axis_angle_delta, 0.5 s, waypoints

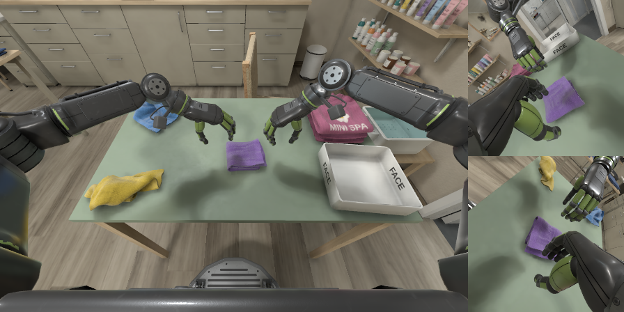R 485 -155 105, -2 -12 -99, 7 99 -12, 40, tips 15 20 124, 21 75 125, 4 75 125, -13 77 122, -28 79 110. L 493 50 106, 1 -22 -98, -7 97 -22, 67, tips 15 -5 125, 21 -87 125, 4 -88 125, -12 -90 122, -28 -90 109. Base. Head 0 52. Camera 98 -1 520, 61 0 -79, 0 -100 0

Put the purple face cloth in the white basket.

right position: 0.2 9.9 -0.8; rotation: -0.96 0.00 0.28 7.9; gripper: 4.2; thumb: 0.0 -0.2 0.0; index: 0.0 0.0 0.0; middle: 0.0 -0.1 0.0; ring: 0.0 0.0 0.0; little: 0.0 0.0 0.0
left position: -1.8 9.7 0.8; rotation: 0.34 0.06 0.94 8.9; gripper: 5.2; thumb: 0.0 -0.7 0.0; index: 0.0 0.8 0.0; middle: 0.0 0.8 0.0; ring: 0.0 0.9 0.0; little: 0.0 0.9 0.0
base: 0.0 0.0 0.0
